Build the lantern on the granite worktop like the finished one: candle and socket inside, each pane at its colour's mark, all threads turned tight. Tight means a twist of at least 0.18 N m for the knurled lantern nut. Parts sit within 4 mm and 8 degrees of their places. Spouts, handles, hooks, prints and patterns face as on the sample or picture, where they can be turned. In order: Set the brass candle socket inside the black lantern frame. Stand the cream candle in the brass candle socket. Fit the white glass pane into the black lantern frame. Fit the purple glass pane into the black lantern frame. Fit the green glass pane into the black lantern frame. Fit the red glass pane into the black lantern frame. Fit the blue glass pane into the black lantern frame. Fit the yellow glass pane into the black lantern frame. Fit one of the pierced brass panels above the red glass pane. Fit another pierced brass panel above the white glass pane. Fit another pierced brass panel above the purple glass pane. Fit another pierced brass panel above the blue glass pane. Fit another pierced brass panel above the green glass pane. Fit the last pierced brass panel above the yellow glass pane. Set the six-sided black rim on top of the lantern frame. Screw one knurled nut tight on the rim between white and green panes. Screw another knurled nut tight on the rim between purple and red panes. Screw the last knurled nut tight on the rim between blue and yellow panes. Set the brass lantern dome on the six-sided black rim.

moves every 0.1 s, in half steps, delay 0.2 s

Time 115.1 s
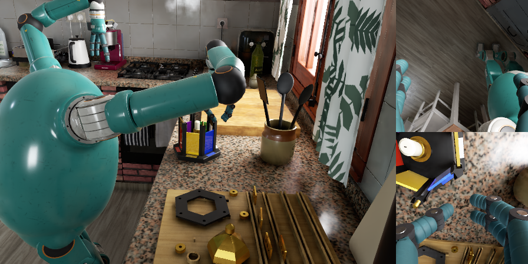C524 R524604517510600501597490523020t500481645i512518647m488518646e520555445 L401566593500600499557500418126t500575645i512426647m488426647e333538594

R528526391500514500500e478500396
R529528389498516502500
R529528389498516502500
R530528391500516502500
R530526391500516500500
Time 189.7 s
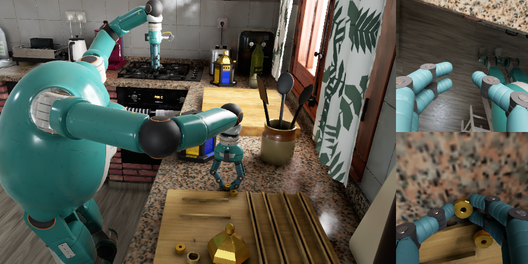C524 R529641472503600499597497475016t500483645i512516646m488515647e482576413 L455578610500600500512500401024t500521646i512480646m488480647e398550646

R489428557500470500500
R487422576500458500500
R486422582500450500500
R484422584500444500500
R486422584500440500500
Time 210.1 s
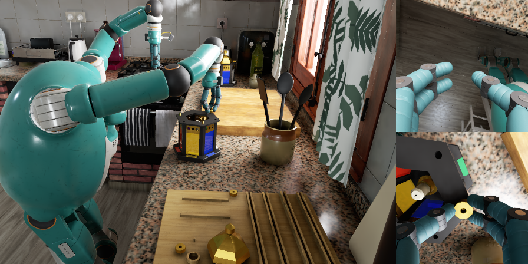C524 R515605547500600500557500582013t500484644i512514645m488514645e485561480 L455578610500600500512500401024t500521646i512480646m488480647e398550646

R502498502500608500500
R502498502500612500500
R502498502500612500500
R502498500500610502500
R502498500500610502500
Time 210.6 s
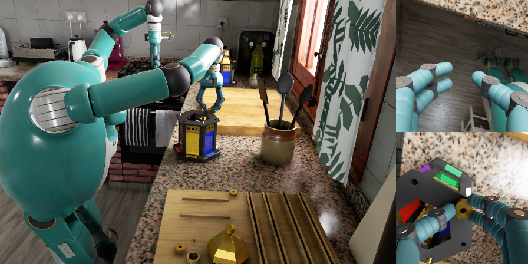C524 R515605547500600500598500520013t500484644i512514646m488514646e485561480 L455578610500600500512500401024t500521646i512480646m488480647e398550646

R502498500498610500500
R502498500498612500500
R502498498500612500500
R500498498500610500500
R500498498500610502500
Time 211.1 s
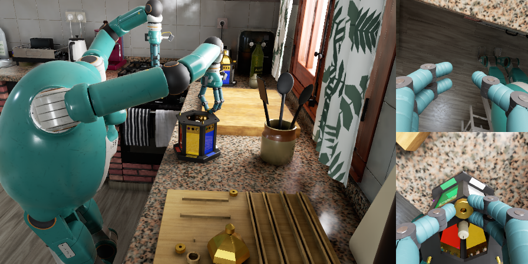C524 R515605548500600500567500425013t500484644i512514646m488514646e485560480 L455578610500600500512500401024t500521646i512480646m488480647e398550646

R500498498500608502500
R500498498500608500500
R498498498500610500500
R498498498500610502500
R498498498500610502500e500502500
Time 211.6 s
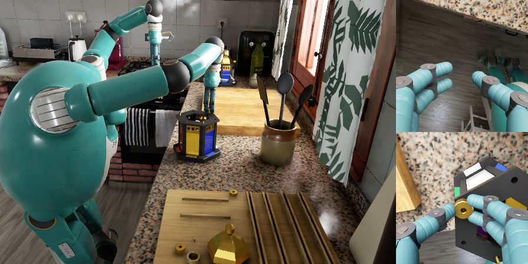C524 R516605548500600500470500405013t500484644i512514646m488514646e485558480 L455578610500600500512500401024t500521646i512480646m488480647e398550646

R496498498498610500500
R496498498498610500500
R496500500500608500500
R496498500500610500500
R496498500500610502500
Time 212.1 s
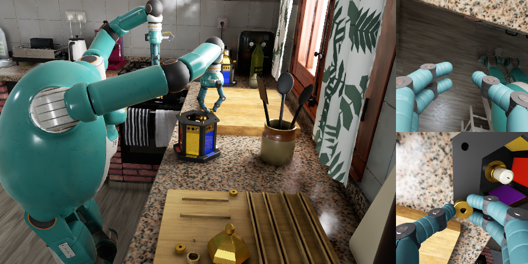C524 R516605547500600500403500478013t500484644i512514646m488514646e485558480 L456578610500600500512500401024t500521646i512480646m488480647e398550646

R496500500500608502500
R496500502500608500500
R496498502500610500500
R496498502500610500500
R498500502500608500500
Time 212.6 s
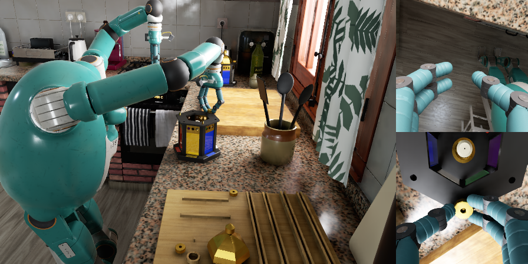C524 R516605547500600500431500572013t500484644i512514646m488514646e484556480 L455578610500600500512500401024t500521646i512480646m488480647e398550646

R498500504500602502500
R498498504500564502500
R498498504500522500500
hold
hold
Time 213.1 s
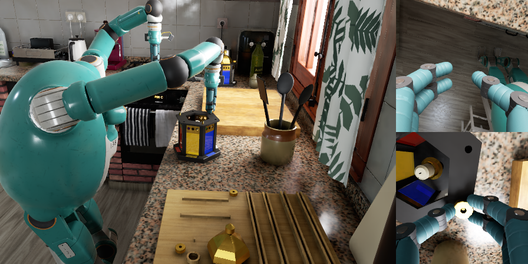C524 R516605547499600500513500599013t500484644i512514646m488514646e484555479 L455578610500600500512500401024t500521646i512480646m488480647e398550646

R500498504500496500500t500523489i500482492m500482492
R500496504500494500500t500508497i500494498m500494498
R500496504500494500500t500499500i500501500m500501500
R500494502500494500500t500498500i500502500m500502500
R500496502500492500500t500498499i500503500m500504500
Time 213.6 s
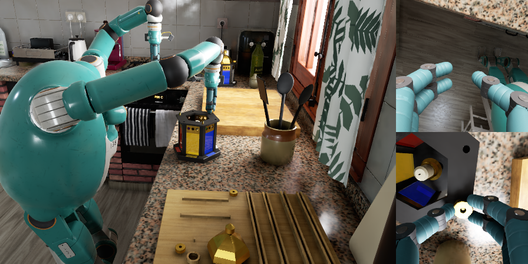C524 R516605547499600500513500599015t500483645i512515646m488514646e484555480 L455578610500600500512500401024t500521646i512480646m488480647e398550646

R500496500500486500500t500498499i500504500m500504500
R498498500500452500500t500496500i500506500m500506500
R500500500500416500500t500495500
R500502500500400500500t500497501
R500502500502398500500m500502501
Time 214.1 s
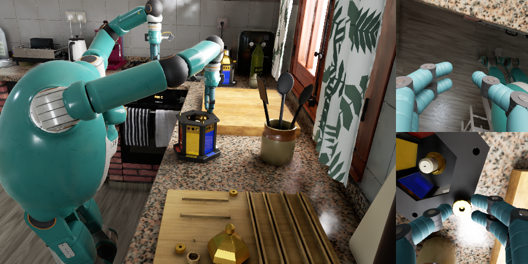C524 R515604547499600500485500599025t500478645i512520646m488520646e484555480 L455578610500600500512500401024t500521646i512480646m488480647e398550646

R500500500502398500500
R500500500500398498500i500501500
R500500500500398498500
R500500500500396500500
R500500500500396500500
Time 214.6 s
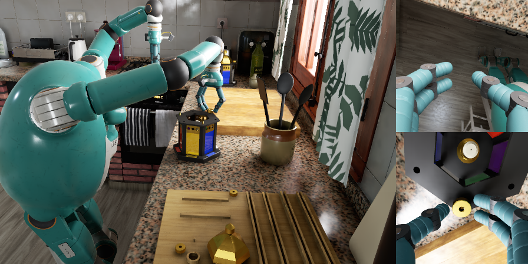C524 R516604547500600500410500545030t500476645i512523646m488523647e484556480 L455578610500600500512500401024t500521646i512480646m488480647e398550646

R500500500502398500500
R500500500502398500500
R500500500500398498500
R500500502500398498500
R500500502500398500500
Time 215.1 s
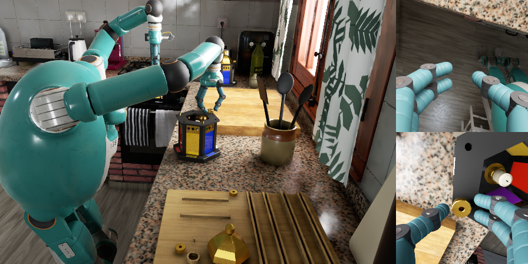C524 R516604547499600500413499451031t500476645i512523646m488523647e485558480 L455578610500600500512500401024t500521646i512480646m488480647e398550646

R500500500500396500500
R500500500502396500500
R500500500502398500500
R500500500500398500500
R498500500500398498500
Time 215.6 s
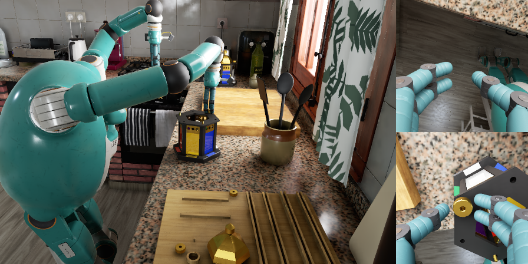C524 R516604547499600500491500400031t500476645i512523646m488523647e485559480 L455578610500600500512500401024t500521646i512480646m488480647e398550646

R500500500502398498500
R500500500502396500500
R500500500500398500500
R500500500500398500500
R500500500500396500500
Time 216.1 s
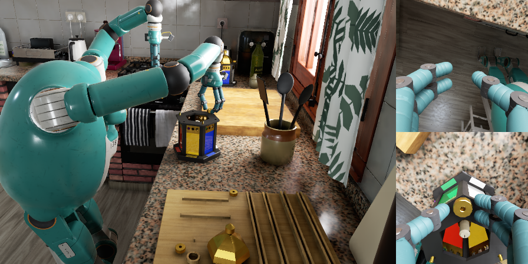C524 R515604547500600500577501437031t500476645i512523646m488523647e485560480 L455578610500600500512500401024t500521646i512480646m488480647e398550646

R500500500500396500500
R500498500500398500500
R500500500502398500500
R500500500502398500500
R500500498500398498500
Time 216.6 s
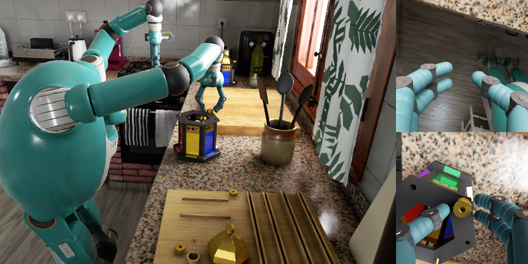C524 R515604547499600500596501528031t500476645i512523646m488523647e485560481 L455578610500600500512500401024t500521646i512480646m488480647e398550646

R500500500500404498500
R500500500500440500500
R500500500500478500500
hold
hold
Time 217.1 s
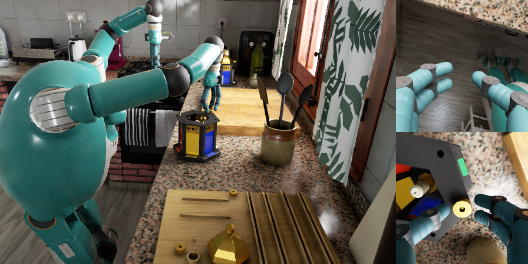C524 R515604547500600500551500586031t500476645i512523646m488523647e485561481 L455578610500600500512500401024t500521646i512480646m488480647e398550646

R500502500500504500500t500504500i500497500m500495500
R500504500500506500500t500512500i500489500m500488500
R500504500500506500500t500512500
R500500500500506500500t500505500i500490500m500494499
R500500500500506500500t500498499i500495500m500499499
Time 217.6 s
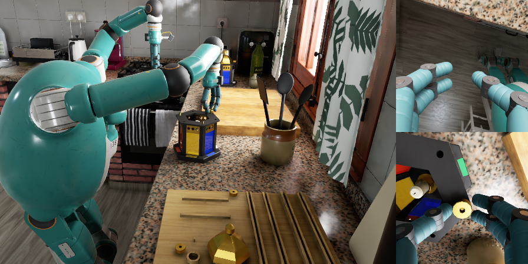C524 R515605547500600500553500585019t500481646i512518646m488517647e485561480 L455578610500600500512500401024t500521646i512480646m488480647e398550646

R502502500500506500500t500509496i500496498m500491497
R500502500500506500500t500522490i500487494m500482493
R500500500500512500500t500532484i500480490m500475489
R500500500500548502500t500527487i500484492m500480491
R500500500500588502500m500480491
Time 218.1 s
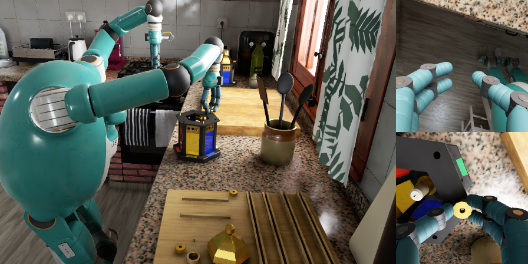C524 R515605547500600500558500581014t500483645i512513646m488515647e485561480 L455578610500600500512500401024t500521646i512480646m488480647e398550646

R502500502500606500500t500527486i500482492m500478490
R502500500498610500500t500529485i500480491m500477489
R500500500498610500500t500532482i500478490m500474488
R502500500500610500500t500533481i500477489m500473487
R502500500500610500500
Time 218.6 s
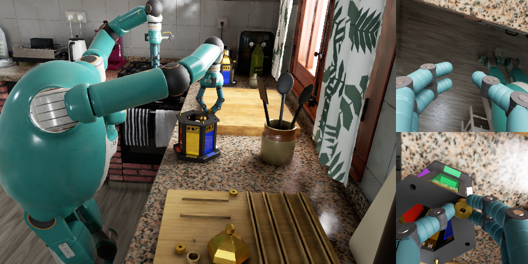C524 R515605547499600500600501509013t500484645i512513646m488514647e485561480 L455578610500600500512500401024t500521646i512480646m488480647e398550646

R502500500500610500500
R500500500500610500500
R500500498500610502500
R500500498500610502500e502504500
R500500498498610500500
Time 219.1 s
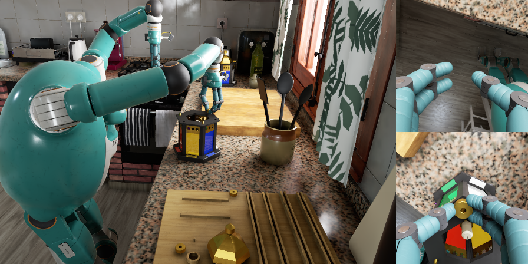C524 R516605548500600500559500419013t500484645i512513646m488514647e485560480 L455578610500600500512500401024t500521646i512480646m488480647e398550646

R500500498498610500500
R498500498500610502500
R498500498500610502500
R498500498500610500500
R498500500498610500500
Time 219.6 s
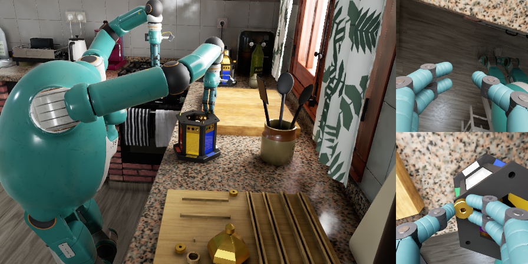C524 R516605547499600500460500408012t500484645i512513646m488514647e485559480 L455578610500600500512500401024t500521646i512480646m488480647e398550646

R498500500500610502500
R496500500500608502500
R500500500500486500500
hold
hold
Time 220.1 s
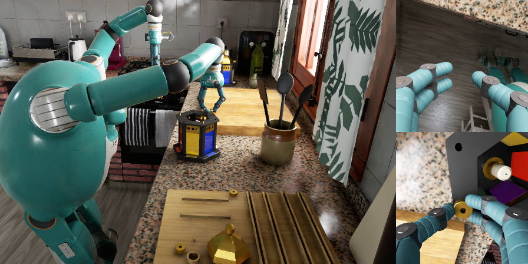C524 R516605547499600500403499476012t500484645i512512646m488514647e485558480 L456578610500600500512500401024t500521646i512480646m488480647e398550646

hold
hold
R500500500500526500500
R500500500500550500500
R500500500500538500500
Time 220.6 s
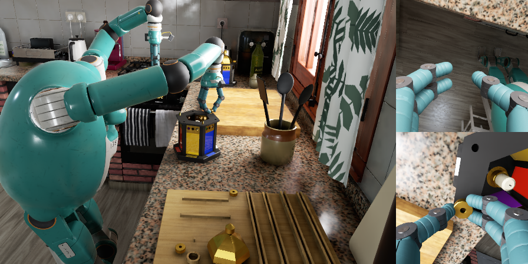C524 R516605547499600500411500455013t500484645i512513646m488514647e485559480 L455578610500600500512500401024t500521646i512480646m488480647e398550646

hold
hold
R500500500500510500500
R500500500500516500500
R500500500500512500500
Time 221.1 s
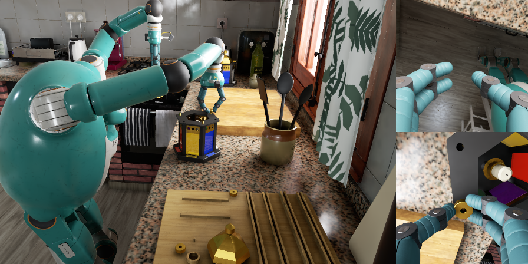C524 R516605547499600500403499476012t500484645i512512646m488515647e485558480 L455578610500600500512500401024t500521646i512480646m488480647e398550646

hold
hold
R498500502500500498500t500525488i500482492m500479491
R498498502500498498500t500509497i500494498m500492498
R500498500500496500500t500499500i500501500m500501500
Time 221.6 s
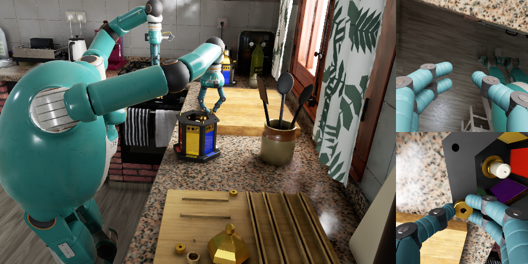C524 R516605547499600500402499482012t500484645i512512646m488515647e485558480 L455578610500600500512500401024t500521646i512480646m488480647e398550646

R500498500500496500500t500498500i500502500m500502500
R500500502500496500500t500497499i500503499m500503499
R500496502t500497499i500504499m500503499
R500478500500504500500t500490500i500513500m500511499
R501460492500506500500t500492500i500514500
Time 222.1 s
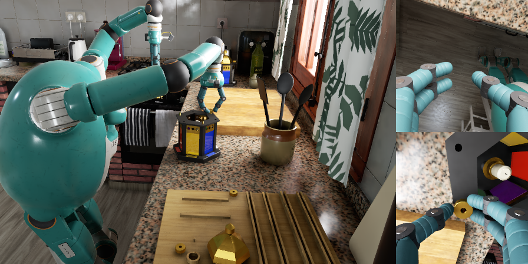C524 R516605547500600500403500477019t500481645i512515646m488518647e485558480 L455578610500600500512500401024t500521646i512480646m488480647e398550646

R508464453500488500500i500509501m500507500
R518478412500462500500i500503501m500502500
R523494387500440502500
R525506381498426502500i500499500m500499500
R523516385498418500500
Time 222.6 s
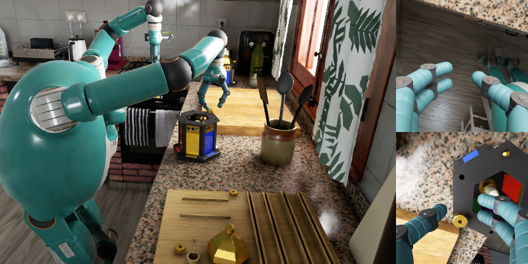C524 R518597534500600500408500461038t500473645i512527647m488527647e486555471 L455578610500600500512500401024t500521646i512480646m488480647e398550646

R520526390498414500500
R520538394498412502500
R520546400498410502500
R519554402498410500500
R517556404498410500500
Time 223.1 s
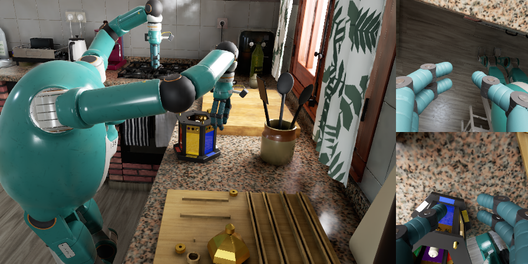C524 R524604503499600499463498407037t500472645i512527646m488526647e489560442 L455578610500600500512500401024t500521646i512480646m488480647e398550646

R519558402498412500500
R520560400500414500500
R520560398500422500500
R519556402498432498500
R516548416498448498500
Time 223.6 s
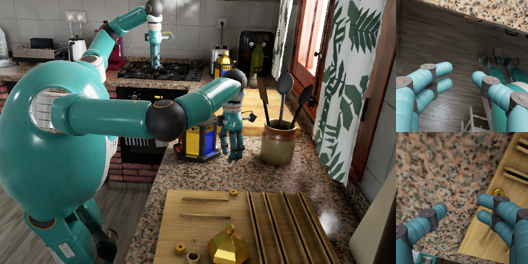C524 R530620476501600498543498410037t500472645i512527646m488526647e484569420 L455578610500600500512500401024t500521646i512480646m488480647e398550646

R512536439500466500500
R507520467500484500500
hold
hold
hold
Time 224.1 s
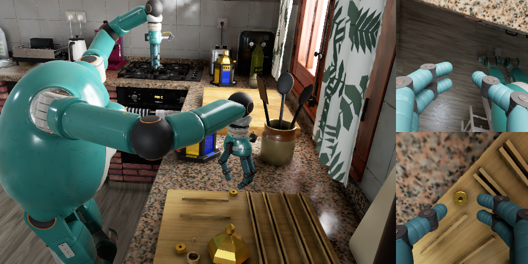C524 R533630459502600498571497430037t500472645i512527646m488526647e478574408 L455578610500600500512500401024t500521646i512480646m488480647e398550646

hold
R498522500500500502500t500503500i500496500m500496500
R496542500t500504500i500495500m500495500
R496546500t500504500m500495500
R498536500t500504500i500495500m500495500
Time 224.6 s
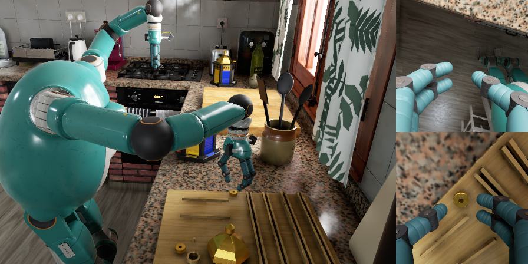C524 R532633459501600498571498430034t500474645i512525646m488525647e478575408 L455578610500600500512500401024t500521646i512480646m488480647e398550646

R500522500t500504500i500495500m500495500
Rt500504500i500495500m500495500
Rt500504500i500495500m500495500
Rt500504500i500495500m500495500
Rt500504500i500495500m500495500
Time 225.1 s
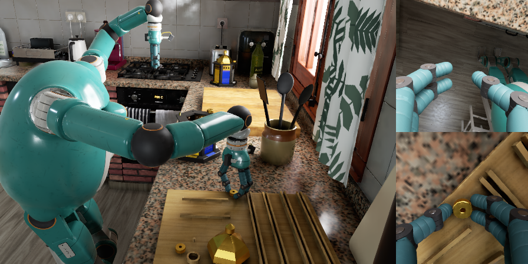C524 R532640459501600498571498430021t500480645i512518646m488518647e478579408 L455578610500600500512500401024t500521646i512480646m488480647e398550646

Rt500499500i500495500m500500499
Rt500503499i500498499m500497499
Rt500509496i500495497m500493497
Rt500514494i500492496m500490496
Rt500511496i500493497m500492497
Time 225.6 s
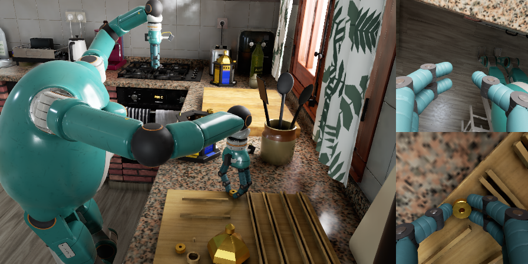C524 R532640459501600498571498430017t500481645i512514647m488515646e478579408 L455578610500600500512500401024t500521646i512480646m488480647e398550646

hold
Rt500509497
hold
hold
R498478502500496500500
R493454513500490500500
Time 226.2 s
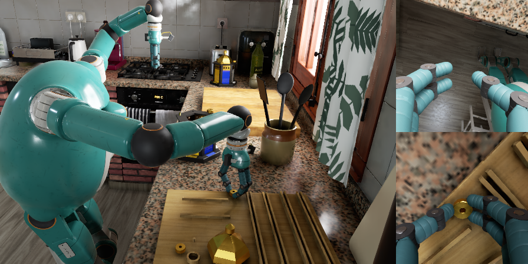C524 R532640459501600498571498430015t500482645i512514646m488515646e478579408 L455578610500600500512500401024t500521646i512480646m488480647e398550646

R476438541500474500500
R459434570500456500500
R450432587500442500500
R447432592500430500500t500510496i500493497m500492497
R447432594500420500500t500511496i500492497m500491497
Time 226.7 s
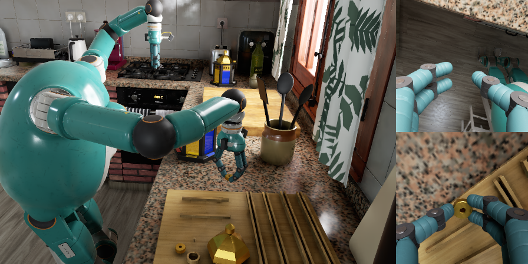C524 R527628468502600498583497445015t500482645i512514646m488515646e480574410 L455578610500600500512500401024t500521646i512480646m488480647e398550646

R447432594500416502500e524466558
R447432592498412502500e522464564
R447434592500408500500e519464571
R445438596500410500500e513452573
R441448600500412502500t500512496i500491497m500490497e510456581
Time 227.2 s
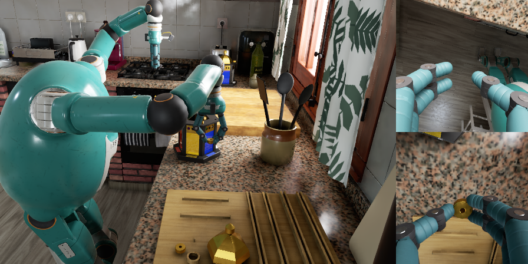C524 R513609493503600499599498517015t500483645i512514646m488514646e486565424 L455578610499600500512500401024t500521646i512480646m488480647e398550646

R440464604500416502500e511476589
R440474606502422500500e507486596
R440490606500430500500m500490496e503494598
R441498602500442500500
R455514577502462500500
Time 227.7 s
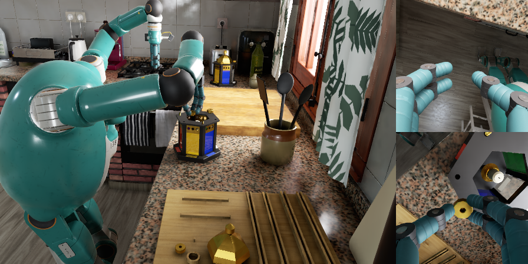C524 R497597521502600501555498584014t500483645i512514646m488515647e489557448 L455578610500600500512500401024t500521646i512480646m488480647e398550646

R472524545502478500500
R490520517
R498508504
Rt500513495m500490496
Rm500489496
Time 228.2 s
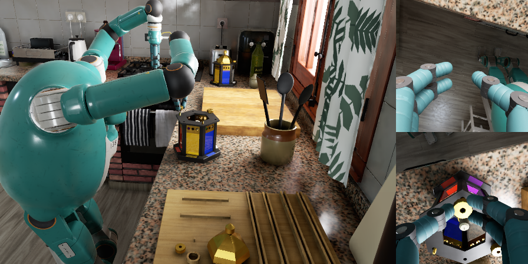C524 R486600539501600501525498597014t500483645i512514646m488514646e489558464 L455578610500600500512500401024t500521646i512480646m488480647e398550646

R500500500i500490497
R500506500
R500512502498500502500
R500514502
R500514500
R500514500
